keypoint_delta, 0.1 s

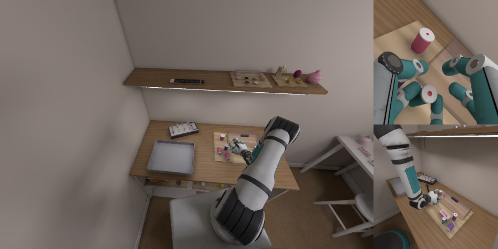R 398 912 631, -17 45 87, 96 28 4, 40, tips 0 -29 146, 26 -8 145, 15 22 145, -16 24 146, -27 -10 145. Base. Camera 1823, 0 73 68, 100 0 0

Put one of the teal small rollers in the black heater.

R501487500504502500495499500t500500500i500500500m500500500r500498500l502502499
